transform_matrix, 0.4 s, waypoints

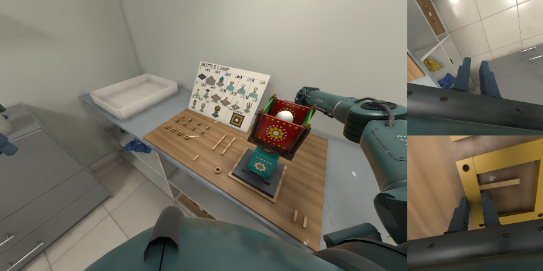R 524 -538 39, -8 9 -99, 66 -74 -12, 21. L 380 359 293, 0 0 -100, -15 99 0, 16. Base. Head -12 43. Camera 110 -17 509, 72 -15 -68, -21 -98 0
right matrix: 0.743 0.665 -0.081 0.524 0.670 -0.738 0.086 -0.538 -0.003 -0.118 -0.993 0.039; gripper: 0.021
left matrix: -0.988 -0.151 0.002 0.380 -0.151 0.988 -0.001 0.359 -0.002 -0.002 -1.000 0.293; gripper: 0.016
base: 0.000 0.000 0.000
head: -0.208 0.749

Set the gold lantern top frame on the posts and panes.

right matrix: 0.743 0.664 -0.082 0.523 0.669 -0.738 0.086 -0.538 -0.004 -0.118 -0.993 0.056; gripper: 0.000
left matrix: -0.989 -0.145 0.004 0.380 -0.145 0.989 -0.006 0.359 -0.003 -0.007 -1.000 0.293
